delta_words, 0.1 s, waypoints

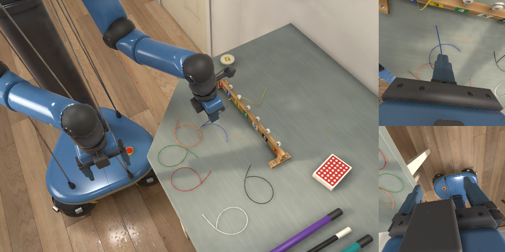R -287 789 419, 0 100 0, -92 0 -40, 94. L 7 800 582, 14 99 7, 46 -1 -89, 0. Camera 1676, -7 82 57, 100 8 0

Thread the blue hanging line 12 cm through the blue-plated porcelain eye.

R right 0 tipaway 0 L left 22 up 1 away 58 tipaway 4 tipright 7
